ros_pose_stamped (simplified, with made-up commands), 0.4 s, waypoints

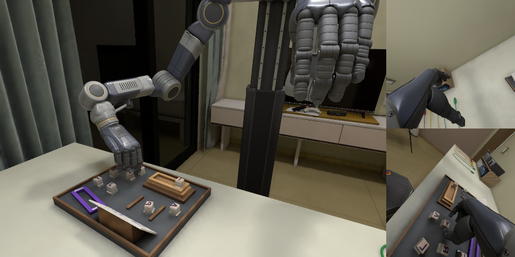R 421 -361 54, 0 0 -100, 28 96 0, 19, tips 15 23 124, 16 71 125, 6 44 75, -10 40 66, -21 39 60. L 583 35 354, 0 0 -100, -100 0 0, 96, tips 15 12 123, 21 -106 124, 4 -106 125, -13 -107 122, -28 -104 102. Base. Camera 910 -11 395, -90 -28 -34, -31 95 2
right_pose: {position: {x: 0.4209, y: -0.3609, z: 0.0540}, orientation: {x: -0.141, y: -0.990, z: 0.000, w: 0.001}}
right_gripper: {position: 0.0191}
right_thumb: {thumb_x: 0.0152, thumb_y: 0.0233, thumb_z: 0.1240}
right_index: {index_x: 0.0156, index_y: 0.0713, index_z: 0.1249}
right_middle: {middle_x: 0.0063, middle_y: 0.0436, middle_z: 0.0747}
right_ring: {ring_x: -0.0100, ring_y: 0.0404, ring_z: 0.0663}
right_little: {little_x: -0.0215, little_y: 0.0390, little_z: 0.0600}
left_pose: {position: {x: 0.5825, y: 0.0349, z: 0.3538}, orientation: {x: 0.707, y: -0.707, z: -0.001, w: 0.000}}
left_gripper: {position: 0.0960}
left_thumb: {thumb_x: 0.0150, thumb_y: 0.0120, thumb_z: 0.1231}
left_index: {index_x: 0.0211, index_y: -0.1056, index_z: 0.1242}
left_middle: {middle_x: 0.0040, middle_y: -0.1062, middle_z: 0.1253}
left_ring: {ring_x: -0.0126, ring_y: -0.1069, ring_z: 0.1215}
left_little: {little_x: -0.0282, little_y: -0.1044, little_z: 0.1022}
base: {forward: 0.0000, left: 0.0000, turn_left: 0.000}

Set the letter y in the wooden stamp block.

right_pose: {position: {x: 0.4214, y: -0.3611, z: 0.0412}, orientation: {x: -0.140, y: -0.990, z: 0.000, w: 0.001}}
right_gripper: {position: 0.0118}
right_thumb: {thumb_x: 0.0152, thumb_y: 0.0281, thumb_z: 0.1240}
right_index: {index_x: 0.0151, index_y: 0.0674, index_z: 0.1249}
right_middle: {middle_x: 0.0063, middle_y: 0.0436, middle_z: 0.0748}
right_ring: {ring_x: -0.0100, ring_y: 0.0404, ring_z: 0.0664}
right_little: {little_x: -0.0212, little_y: 0.0391, little_z: 0.0601}
left_pose: {position: {x: 0.5826, y: 0.0348, z: 0.3537}, orientation: {x: 0.707, y: -0.707, z: -0.001, w: 0.000}}
